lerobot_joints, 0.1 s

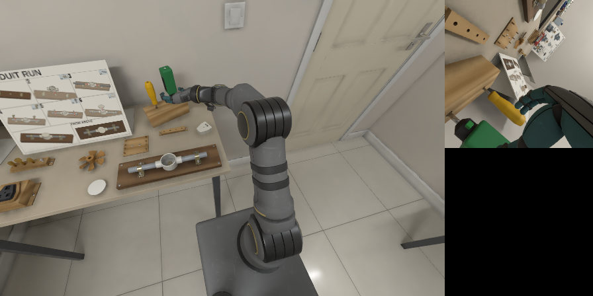R joints 3 32 6 89 -81 -56 -26, 643 174 160, 92 36 -18, -36 93 0, 58, tips 12 4 104, 20 75 105, 6 75 105. Torso joints 463. Base. Head -16 53. Camera 11 139 577, 58 -16 -80, -27 -96 0
{"j1.pos": 3.1, "j2.pos": 32.3, "j3.pos": 5.5, "j4.pos": 89.1, "j5.pos": -81.4, "j6.pos": -56.3, "j7.pos": -26.2, "grip.pos": 72, "thumb_x.pos": 12.3, "thumb_y.pos": 4.0, "thumb_z.pos": 104.3, "index_x.pos": 20.1, "index_y.pos": 74.6, "index_z.pos": 105.0, "middle_x.pos": 5.8, "middle_y.pos": 74.5, "middle_z.pos": 104.9, "t1.pos": 463.3, "forward.pos": 0.0, "left.pos": 0.0, "turn_left.pos": 0.0, "pan.pos": -15.6, "tilt.pos": 52.9}

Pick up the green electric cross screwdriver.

{"j1.pos": 3.2, "j2.pos": 34.3, "j3.pos": 5.2, "j4.pos": 86.1, "j5.pos": -82.3, "j6.pos": -56.5, "j7.pos": -24.9, "grip.pos": 72, "thumb_x.pos": 12.4, "thumb_y.pos": 4.5, "thumb_z.pos": 104.3, "index_x.pos": 20.1, "index_y.pos": 75.0, "index_z.pos": 104.7, "middle_x.pos": 5.8, "middle_y.pos": 74.8, "middle_z.pos": 104.6, "t1.pos": 463.3, "forward.pos": 0.0, "left.pos": 0.0, "turn_left.pos": 0.0, "pan.pos": -15.7, "tilt.pos": 52.9}
